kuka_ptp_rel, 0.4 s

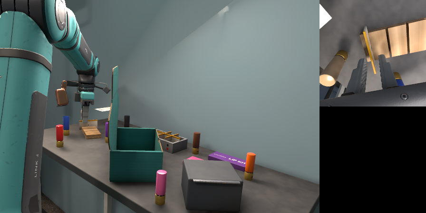R joints -45 14 94 3 73 -113, 570 517 50, -5 2 -100, -40 -92 0, 22. Base. Camera -28 -395 329, 75 63 -19, 65 -76 6

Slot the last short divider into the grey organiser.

PTP_REL {A1 0.02, A2 0.15, A3 0.35, A4 0.01, A5 -0.50, A6 -0.05}
